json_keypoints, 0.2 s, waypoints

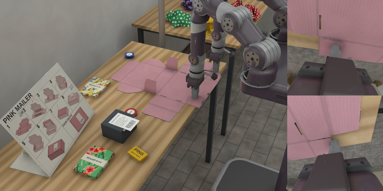R 370 -204 14, 1 0 -100, 0 -100 0, 0. L 368 73 23, 0 0 -100, 1 -100 0, 0. Base. Camera -181 1364 1076, 44 -67 -60, -85 -52 -5
{"right": {"points": [369.2, -203.3, 134.3, 369.9, -193.9, 14.2, 370.0, -213.9, 14.3]}, "left": {"points": [367.2, 72.6, 142.5, 367.8, 62.6, 22.6, 367.7, 82.6, 22.5]}, "base": [0.0, 0.0, 0.000]}

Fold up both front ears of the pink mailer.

{"right": {"points": [370.2, -199.2, 147.4, 370.4, -189.6, 27.3, 370.5, -209.6, 27.4]}, "left": {"points": [368.9, 71.0, 136.0, 369.1, 60.9, 16.0, 369.0, 80.9, 16.0]}, "base": [-0.1, 0.2, 0.000]}
